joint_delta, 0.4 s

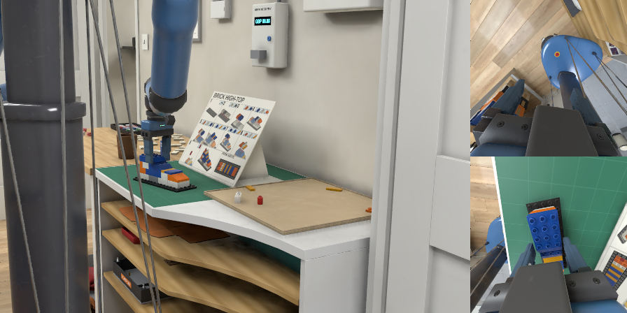R joints -34 32 64 0 -95 -33, 532 83 82, 0 0 -100, 92 -40 0, 58. L joints 10 -48 143 0 -100 -10, 134 225 100, -9 -1 -100, 0 -100 1, 94. Torso joints 697. Base. Camera -1097 -796 451, 92 35 -19, 36 -93 1

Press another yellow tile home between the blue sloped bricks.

R501498520500482499500 L499499500500502501500 B500500500
